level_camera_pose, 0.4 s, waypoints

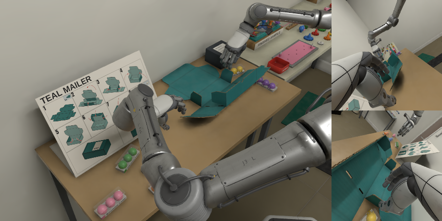R 296 808 1185, -10 99 9, -68 0 -73, 35, tips 14 25 134, 25 76 135, 6 76 135, -11 77 132. L 31 775 795, 30 90 32, -62 44 -66, 61, tips 12 -13 134, 24 -89 136, 6 -90 136, -11 -90 131. Base. Camera 916, 0 68 73, 100 0 0
R574702546490599509432500427035t500500500i500500500m500500500r500500500 L508694449530590532438544434061t500500500i500500500m500500500r500500500 B500500500

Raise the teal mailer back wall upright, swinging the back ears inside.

R573711547490599509432500427030t500503500i500497500m500497500r500497500
